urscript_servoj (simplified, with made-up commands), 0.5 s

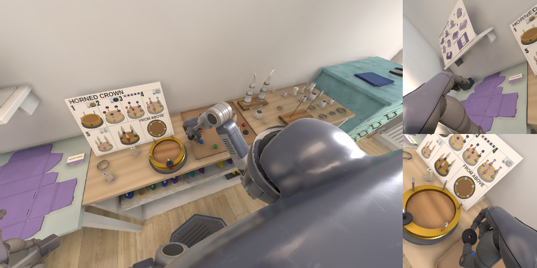R joints 68 22 -58 122 31 -94 3, 425 -236 125, -2 10 -99, 99 11 0, 16, tips 17 25 107, 17 68 108, 6 45 63, -10 43 56, -22 42 51. L joints -81 29 126 141 22 -66 -44, 400 329 202, 54 17 -82, -79 -24 -57, 96, tips 15 12 123, 21 -106 124, 4 -106 125, -13 -107 122, -28 -104 102. Torso joints 560. Base. Head -37 52. Camera 92 -46 635, 50 -37 -78, -60 -80 0
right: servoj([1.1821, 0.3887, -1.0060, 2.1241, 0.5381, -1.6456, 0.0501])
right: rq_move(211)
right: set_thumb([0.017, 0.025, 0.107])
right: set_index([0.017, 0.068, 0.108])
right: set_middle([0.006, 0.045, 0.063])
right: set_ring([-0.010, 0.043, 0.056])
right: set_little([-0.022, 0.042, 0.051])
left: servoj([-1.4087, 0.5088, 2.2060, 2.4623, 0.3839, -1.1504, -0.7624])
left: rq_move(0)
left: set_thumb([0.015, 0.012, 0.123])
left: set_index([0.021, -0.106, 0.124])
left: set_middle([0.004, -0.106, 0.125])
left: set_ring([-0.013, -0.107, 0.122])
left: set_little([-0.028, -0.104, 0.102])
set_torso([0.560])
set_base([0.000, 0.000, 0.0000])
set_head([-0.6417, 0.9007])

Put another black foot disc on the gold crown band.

right: servoj([1.0511, 0.3796, -1.0767, 2.1230, 0.4615, -1.6098, 0.1465])
right: rq_move(252)
right: set_thumb([0.017, 0.030, 0.104])
right: set_index([0.018, 0.061, 0.105])
right: set_middle([0.006, 0.044, 0.063])
right: set_ring([-0.010, 0.042, 0.056])
left: servoj([-1.4076, 0.5074, 2.2038, 2.4634, 0.3827, -1.1526, -0.7597])
set_base([0.000, 0.000, -0.0001])
